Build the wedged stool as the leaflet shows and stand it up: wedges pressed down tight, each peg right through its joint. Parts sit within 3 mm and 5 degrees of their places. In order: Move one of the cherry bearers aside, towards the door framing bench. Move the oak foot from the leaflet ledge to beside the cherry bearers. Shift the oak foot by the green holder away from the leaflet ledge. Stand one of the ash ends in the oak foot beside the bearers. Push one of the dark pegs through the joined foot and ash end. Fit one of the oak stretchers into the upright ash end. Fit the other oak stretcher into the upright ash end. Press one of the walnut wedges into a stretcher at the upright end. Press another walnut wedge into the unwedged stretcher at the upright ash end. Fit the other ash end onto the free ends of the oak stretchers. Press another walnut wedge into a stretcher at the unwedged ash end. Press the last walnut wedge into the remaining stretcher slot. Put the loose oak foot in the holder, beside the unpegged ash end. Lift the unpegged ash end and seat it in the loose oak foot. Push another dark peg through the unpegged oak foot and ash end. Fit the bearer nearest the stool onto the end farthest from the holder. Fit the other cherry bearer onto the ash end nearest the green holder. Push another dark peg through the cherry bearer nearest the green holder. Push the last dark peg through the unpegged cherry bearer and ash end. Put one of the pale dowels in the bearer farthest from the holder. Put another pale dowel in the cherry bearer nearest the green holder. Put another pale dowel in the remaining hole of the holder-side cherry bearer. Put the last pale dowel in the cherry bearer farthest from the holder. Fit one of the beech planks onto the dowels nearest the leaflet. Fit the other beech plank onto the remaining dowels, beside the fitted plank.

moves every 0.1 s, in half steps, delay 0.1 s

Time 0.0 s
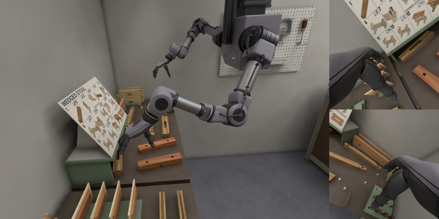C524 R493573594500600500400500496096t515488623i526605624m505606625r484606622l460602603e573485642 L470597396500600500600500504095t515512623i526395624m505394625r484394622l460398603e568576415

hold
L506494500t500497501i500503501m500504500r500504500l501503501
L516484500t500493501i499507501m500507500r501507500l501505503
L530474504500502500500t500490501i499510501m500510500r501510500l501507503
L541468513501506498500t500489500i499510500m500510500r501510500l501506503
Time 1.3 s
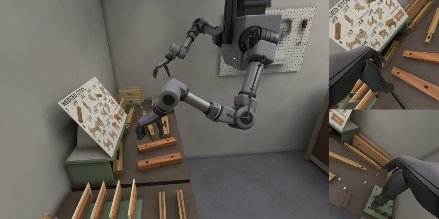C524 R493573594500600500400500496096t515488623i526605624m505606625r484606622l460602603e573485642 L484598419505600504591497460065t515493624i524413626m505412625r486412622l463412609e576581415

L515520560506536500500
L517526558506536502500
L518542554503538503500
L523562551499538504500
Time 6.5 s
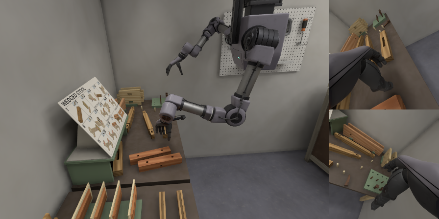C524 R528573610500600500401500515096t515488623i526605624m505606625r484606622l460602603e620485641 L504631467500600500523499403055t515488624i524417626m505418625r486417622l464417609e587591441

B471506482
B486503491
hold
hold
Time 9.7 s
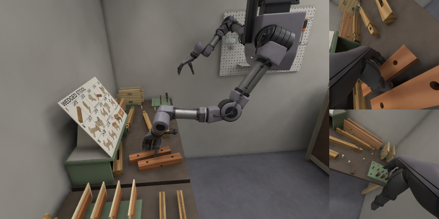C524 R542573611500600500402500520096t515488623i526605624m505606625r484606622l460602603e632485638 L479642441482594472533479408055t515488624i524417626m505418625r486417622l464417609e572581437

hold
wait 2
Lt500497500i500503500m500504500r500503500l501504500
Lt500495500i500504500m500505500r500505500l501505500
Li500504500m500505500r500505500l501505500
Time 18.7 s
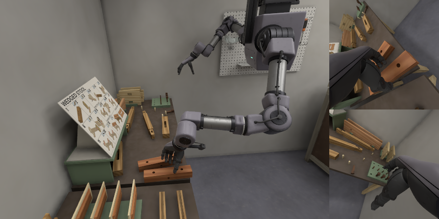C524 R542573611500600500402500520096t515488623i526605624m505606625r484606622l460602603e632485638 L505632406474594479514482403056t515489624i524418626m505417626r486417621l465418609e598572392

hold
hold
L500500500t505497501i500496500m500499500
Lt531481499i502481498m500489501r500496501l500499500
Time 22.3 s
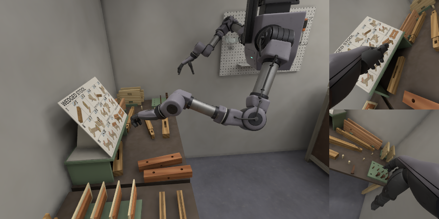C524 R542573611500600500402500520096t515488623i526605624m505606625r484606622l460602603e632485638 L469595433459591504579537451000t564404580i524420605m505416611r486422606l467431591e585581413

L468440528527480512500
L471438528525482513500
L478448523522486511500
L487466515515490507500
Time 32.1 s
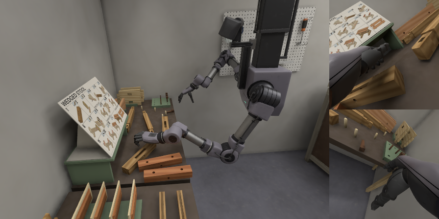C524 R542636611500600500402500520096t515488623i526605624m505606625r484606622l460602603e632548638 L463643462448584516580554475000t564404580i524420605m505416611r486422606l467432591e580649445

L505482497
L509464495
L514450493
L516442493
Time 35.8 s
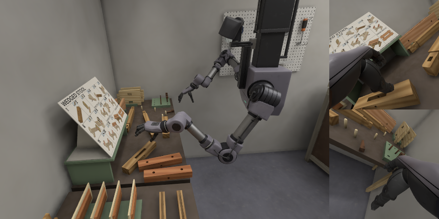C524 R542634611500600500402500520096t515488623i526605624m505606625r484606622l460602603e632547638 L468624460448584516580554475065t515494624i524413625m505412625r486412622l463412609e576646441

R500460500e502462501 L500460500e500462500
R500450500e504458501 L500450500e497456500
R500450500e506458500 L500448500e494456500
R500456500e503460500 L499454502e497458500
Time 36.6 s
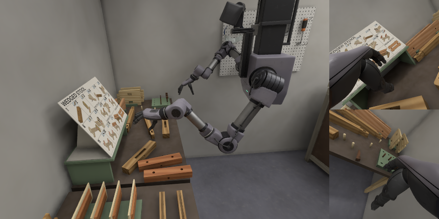C524 R542615611500600500402500520096t515488623i526605624m505606625r484606622l460602603e633529638 L468605460448584516580554475065t515494624i524413625m505412625r486412622l463412609e576627442

R500460500e500460500 L500460500e501460498
R500458500e500458500 L500456500e500458500
R500460500e500458500 L500460500e500460500
R500460500e500458500 L500460500e503460500
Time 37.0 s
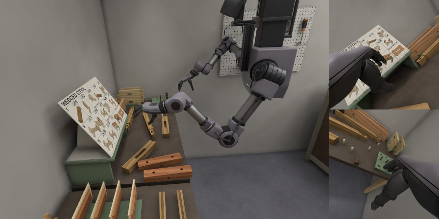C524 R542606611500600500402500520096t515488623i526605624m505606625r484606622l460602603e633520638 L468596460448584516580554475065t515494624i524413625m505412625r486412622l463412609e576618442

R500460500e500460500 L500460500e501460498
R500460500e500460500 L500460500e501460498
R500458500e500458500 L500458500e500460500
R500460500e500460500 L500460500e500460500
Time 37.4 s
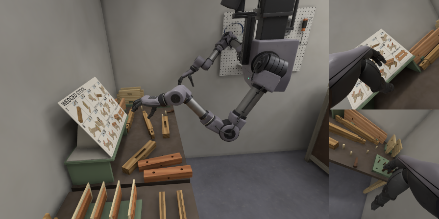C524 R542597611500600500402500520096t515488623i526605624m505606625r484606622l460602603e633511638 L468587460448584516580554475065t515494624i524413625m505412625r486412622l463412609e576609442

R500464500e497460500 L500466500e503462500
R500476500e493464499 L500476500e508466499
R500490500e494480500 L500490500e506482500
hold
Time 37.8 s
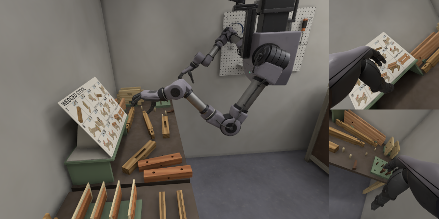C524 R542592611500600500402500520096t515488623i526605624m505606625r484606622l460602603e632504638 L468581460448584516580554475065t515494624i524413625m505412625r486412622l463412609e577603441

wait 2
R500498500
hold
L498506499498502499500
L497518495497502495500
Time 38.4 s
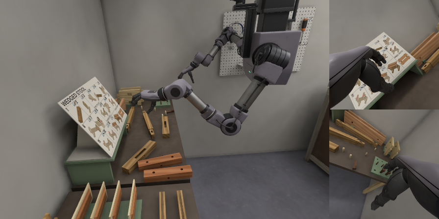C524 R543592611500600500402500520096t515488623i526605624m505606625r484606622l460602603e632504638 L468582460448584516580554474065t515494624i524413625m505412625r486412622l463412609e576603441

L493540489492504485500
L491564482488506477500
L491576474486508473500
L496582468486510470500
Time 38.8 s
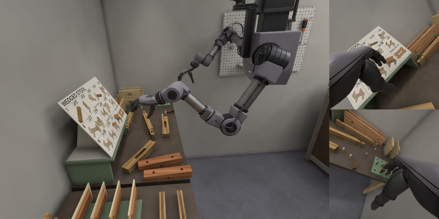C524 R542592611500600500402500520096t515488623i526605624m505606625r484606622l460602603e632504638 L467593456460591512585541468065t515494624i524413625m505412625r486412622l463412609e574601438

L501582464487512468500
L505580463487512468500
L506576461487510468500
L505576460489510470500
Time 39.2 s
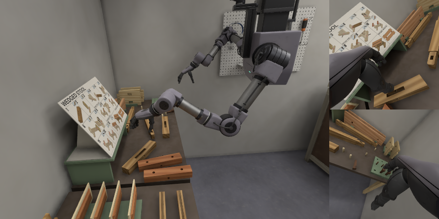C524 R543592611500600500402500520096t515488623i526605624m505606625r484606622l460602603e632504638 L468611448484599505589517457065t515494624i524413625m505412625r486412622l463412609e571598432

L491570467494508476500
L474564478496504486500
L468552489498502493500
L471536497
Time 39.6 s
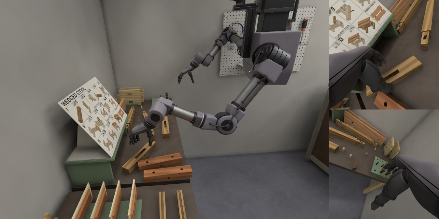C524 R542592611500600500402500520096t515488623i526605624m505606625r484606622l460602603e632504638 L466627442500600500588501452065t515494624i524413625m505412625r486412622l463412609e564593433

L482518500
hold
L498500499
hold
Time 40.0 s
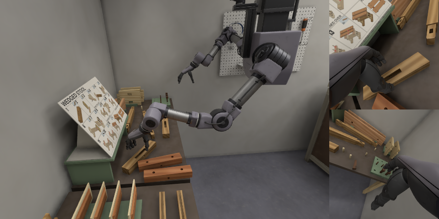C524 R543592611500600500402500520096t515488623i526605624m505606625r484606622l460602603e632504638 L462630441500600500588500452065t515494624i524413625m505412625r486412622l463412609e562592434

hold
L500506500
L501514498
L503528500
L501540498499500502500
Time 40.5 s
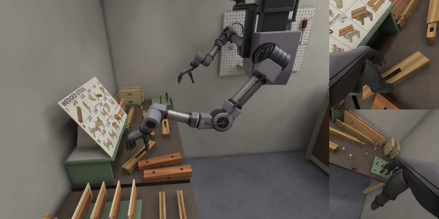C524 R542592611500600500402500520096t515488623i526605624m505606625r484606622l460602603e632504638 L462633441500600500588500452065t515494624i524413625m505412625r486412622l463412609e563592434

L500544500
L500536500
L500526500
L500518500
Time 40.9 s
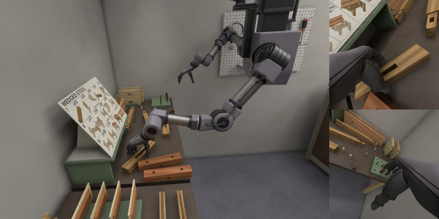C524 R542592611500600500402500520096t515488623i526605624m505606625r484606622l460602603e632504638 L463641441499600500588501452065t515494624i524413625m505412625r486412622l463412609e563593435

L502510501
hold
hold
hold
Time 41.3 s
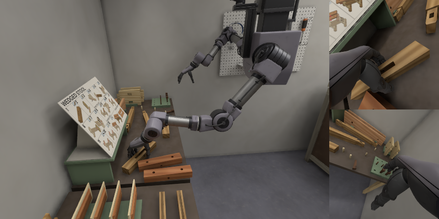C524 R542592611500600500402500520096t515488623i526605624m505606625r484606622l460602603e632504638 L463643441499600500588501452065t515493624i524413625m505413625r486413622l464413609e563593435

Lt500498500i500502500m500502500r500502500l501503500
Lt500495500i500505500m500505500r500505500l501506500
Lm500505500
Lt500496500i500505500m500505500r500505500l501505500
Lt500496500i500505500m500505500r500505500l501506500
Lt500496500i500505500m500505500r500505500
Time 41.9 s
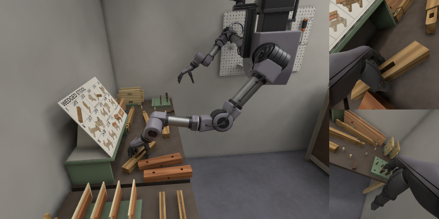C524 R542592611500600500402500520096t515488623i526605624m505606625r484606622l460602603e632504638 L463643441499600500588501452053t515488624i523420625m505419625r486419622l465421609e564593435

Lt500496500i500505500m500505500r500505500l501505500
Lt500496500i500505500m500505500r500505500l501505500
Lt500496500i500505500m500505500r500505500l501505500
Lt500496500i500505500m500505500r500505500l500501500
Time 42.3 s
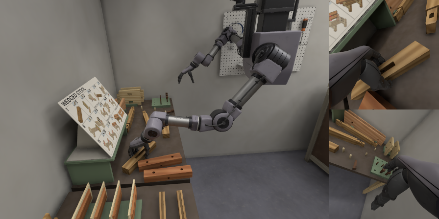C524 R542592611500600500402500520096t515488623i526605624m505606625r484606622l460602603e632504638 L463643441499600500588501452042t515483624i523426625m505426625r487426622l466427609e563593435

Lt500501500i500502500m500505500r500505500l500499500
Lt500492499i500504499m500502499r500503500l500501500
Lt501479496i499510498m500504499
Lt503467491i499515496m500506497r500504499
Lt503466490i499516496m500508497r500505499l500502500
Lt503466490i499518496m500510498
Lm500510498
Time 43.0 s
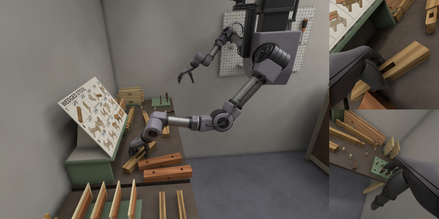C524 R542592611500600500402500520096t515488623i526605624m505606625r484606622l460602603e632504638 L463643441499600500588501452038t515481624i523429626m505428625r487428622l467428609e564593435

Ll500502500
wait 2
L502494504
L507490511
L514486527
L521482541
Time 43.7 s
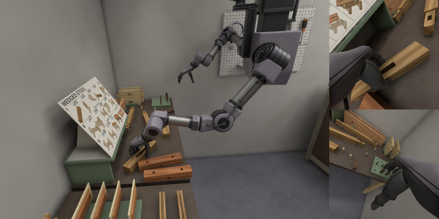C524 R542592611500600500402500520096t515488623i526605624m505606625r484606622l460602603e632504638 L464641444499600500588501452038t515481624i523428626m505428626r487428622l467428609e565595436

L527486552
L528484554
L521468544
L514450527498502499500
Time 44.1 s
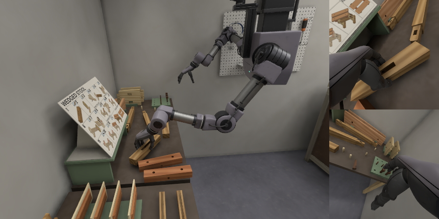C524 R543592611500600500402500520096t515488623i526605624m505606625r484606622l460602603e632504638 L470637455499600500588501452038t515481624i523428626m505428626r487428622l467428609e570599442

L510446513498510496500
L506454505497518495500
L506474500495528493500
L506492500494534492500
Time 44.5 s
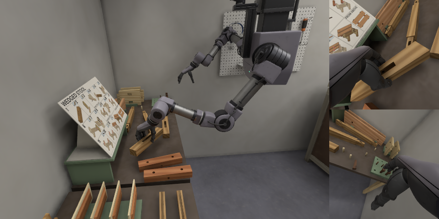C524 R543592611500600500402500520096t515488623i526605624m505606625r484606622l460602603e632504638 L472628457502600497581497441038t515481624i523428626m505428626r487428622l467428609e568597443

L508500499495536493500
L508498499497538495500
L510498498498538493500
L508494499500538494500
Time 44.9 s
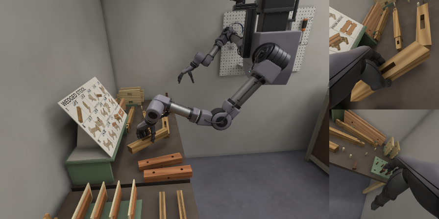C524 R543592611500600500402500520096t515488623i526605624m505606625r484606622l460602603e632504638 L474628456505600493561491421038t515481624i523428626m505428626r487428622l467428609e563593441

L509494502501538498500
L508494499501538498500
L506498492504538498500
L503504487506536500500
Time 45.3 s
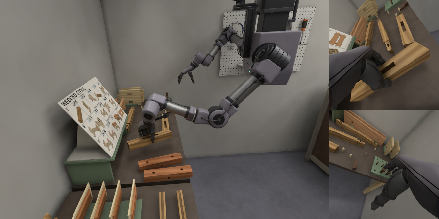C524 R543592611500600500402500520096t515488623i526605624m505606625r484606622l460602603e632504638 L476628456504600493534492406038t515481624i523428626m505428626r487428622l467428609e559589439

L504514480506536502500
L503520474507534504500
L503526466510528503500
L502530463510522503500
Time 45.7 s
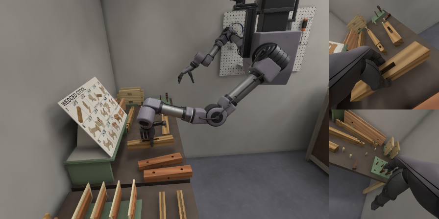C524 R543592611500600500402500520096t515488623i526605624m505606625r484606622l460602603e632504638 L477632451501600498510498401038t515481624i523428626m505428626r487428622l467428609e555585435

L503528469506514502500
L501518477
L499508489t504466490m500509497l499502500
L500502497l499502500
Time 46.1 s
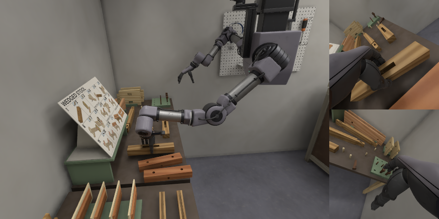C524 R543592611500600500402500520096t515488623i526605624m505606625r484606622l460602603e632504638 L477637445500600501504501400038t515481624i523428626m505428626r487428622l467428609e554583432

Ll499502500
Li499518495r500505499l499502500
L500502500l499502500
L499512502500502500500l499502500
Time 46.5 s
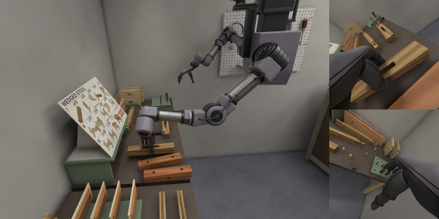C524 R543592611500600500402500520096t515488623i526605624m505606625r484606622l460602603e632504638 L477637445500600501504501400038t516481625i523428626m505428625r487429622l467429609e554583432

L499520502498504499500l499501500
L497520500498504499500l499501500
L498518499l499501500
L500514497499502502500t502466490l499501500
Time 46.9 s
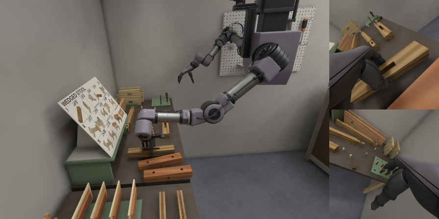C524 R542592611500600500402500520096t515488623i526605624m505606625r484606622l460602603e632504638 L477642446501600500501500400038t516481625i523428626m505428625r487429622l467429609e551581434

L500508500l499501500
Ll499501500
Ll499501500
Ll499501500
Ll499501500
L500502500t501477494i499512497m500506498r500503499l499501500
Lt500495500i500503500m500501500r500501500
Lt500501500i500499500m500499500r500499500l500499500
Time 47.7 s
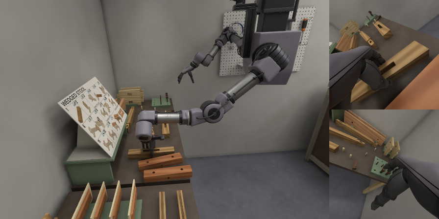C524 R542592611500600500402500520096t515488623i526605624m505606625r484606622l460602603e632504638 L477643446500600500501500400041t516484625i523427626m505427626r487428622l467429609e551581434

hold
Li500499500m500499500r500499500l500498500
Lt500500499i500499500m500499500r500498500
Lt500503500i500496500m500496500r500496500l499496500
Lt499506500i501492500m500493500r499493500l498492500
Lt499506500i501492500m500492500r499491500l498492500
Lt499503500r499494500l499494500
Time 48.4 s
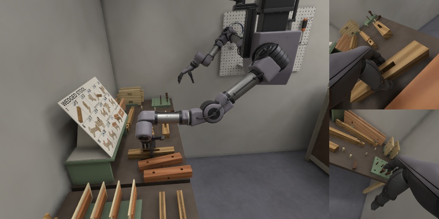C524 R542592611500600500402500520096t515488623i526605624m505606625r484606622l460602603e632504638 L477643446500600500501500400051t516488625i523420626m505421626r486422622l465422609e551581434

Li500499500l499497500
Lt500499500
Lt500499500
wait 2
L500488500t500502500i500497500m500497500r500497500l499497500
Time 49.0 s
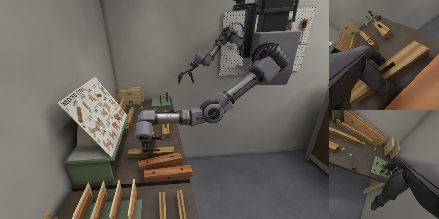C524 R542592611500600500402500520096t515488623i526605624m505606625r484606622l460602603e632504638 L477643446500600500501500400056t515489624i524418626m505418626r486418622l465418609e551581434

L500474500t500505500i500495500m500495500r500495500
L500456497
L501442496498496499500
L500440487494488495500l500499500
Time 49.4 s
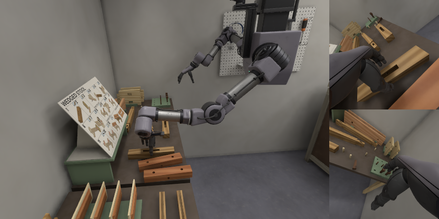C524 R542592611500600500402500520096t515488623i526605624m505606625r484606622l460602603e632504638 L477634445500600499502499400065t515493624i524413626m505413626r486413622l464415609e553582432

L502446478489482491500
L503452471485474490500l500499500
L502462470482470490500l500499500
L501476480482468490500
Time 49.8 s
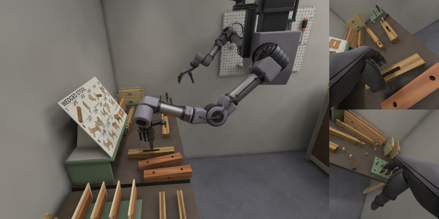C524 R543592611500600500402500520096t515488623i526605624m505606625r484606622l460602603e632504638 L478623439508599489520488403065t515494624i524413626m505413626r486413622l464413609e554583429

L497490497485468490500
L493512520485468490500
L489528535488470490500
L492528535491478492500
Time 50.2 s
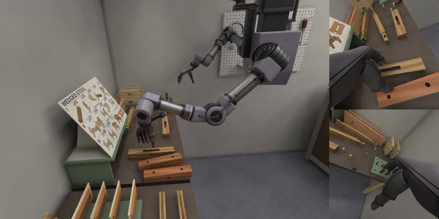C524 R543592611500600500402500520096t515488623i526605624m505606625r484606622l460602603e632504638 L477625442519596482541475412065t515494624i524413626m505413626r486413622l463413609e553584436

L496518523493486496500
L498508512
L499504504500498500500
hold
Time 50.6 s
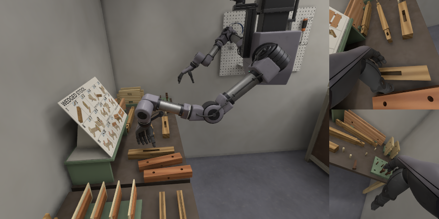C524 R543592611500600500402500520096t515488623i526605624m505606625r484606622l460602603e632504638 L476627445522595480547472416065t515494624i524413626m505413626r486413622l463413609e553584440

hold
B499500499
B493496490
B482490475
B469484459
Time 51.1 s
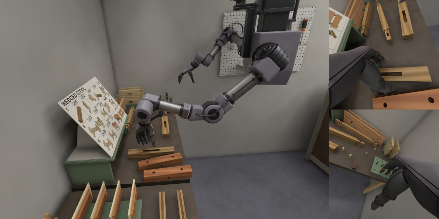C524 R547592613500600500402500522096t515488623i526605624m505606625r484606622l460602603e640504640 L477627449522596480545472415065t515494624i524413626m505413626r486413622l463413609e555584444

B459479445
B454477438
L500498500 B452476436
B456478441
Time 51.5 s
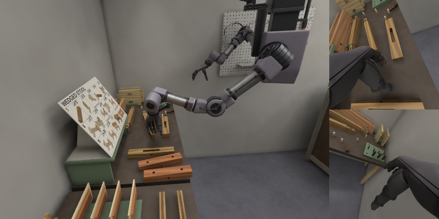C524 R587592632500600500407500538096t515488623i526605624m505606625r484606622l460602603e687504642 L491627482518595476530472409065t515494624i524413626m505413626r486413622l463413609e568584465

B464482452
B475487466
B488494483
hold
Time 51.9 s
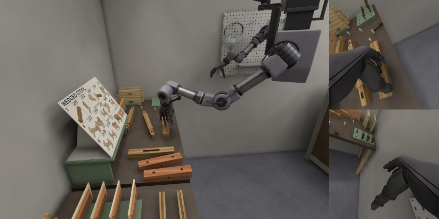C524 R622592642500600500413500550096t515488623i526605624m505606625r484606622l460602603e716504639 L507628506515595474517472406065t515494624i524413626m505413626r486413622l463413609e577584476

hold
hold
hold
hold
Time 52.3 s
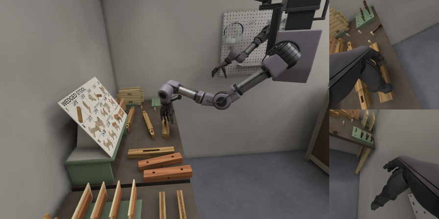C524 R621592642500600500413500550096t515488623i526605624m505606625r484606622l460602603e715504639 L506627506515595474517472406065t515494624i524413626m505413626r486413622l463413609e577584476

hold
L499500502497496500500
L499500502497488500500
L498498506494478500500
